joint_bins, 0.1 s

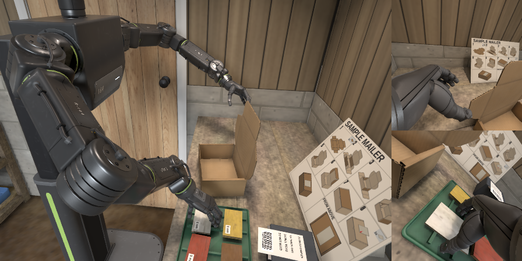R joints 62 43 -114 108 9 -62 105, 439 -158 844, 0 0 -100, 100 -4 0, 70, tips 13 -2 104, 17 81 105, 3 80 106, -11 81 102, -23 80 90. L joints 79 73 -106 95 -35 15 174, 546 294 1042, 8 -74 -67, -99 -11 0, 60, tips 13 -3 105, 17 -75 106, 4 -75 105, -10 -76 102, -23 -77 91. Torso joints 851. Base. Camera 465 -686 1440, -9 87 -48, 99 11 2

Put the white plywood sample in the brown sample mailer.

128 128 128 128 128 128 128 223 128 128 128 128 128 128 128 128 128 128 128 128 128 128 128 128 128 128 128 128 128 128 189 128 128 128 128 128 128 128 128 128 128 128 128 128 128 128 128 128 128 128
